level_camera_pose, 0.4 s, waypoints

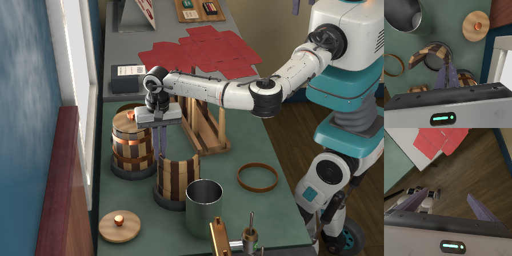R 462 809 2024, 0 100 0, 62 0 78, 128. L -95 962 1231, 0 100 0, -97 0 -23, 7. Base. Camera 1130, 0 57 82, 100 0 0
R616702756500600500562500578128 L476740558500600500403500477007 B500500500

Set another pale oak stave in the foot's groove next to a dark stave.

L476742558500600500403500477030
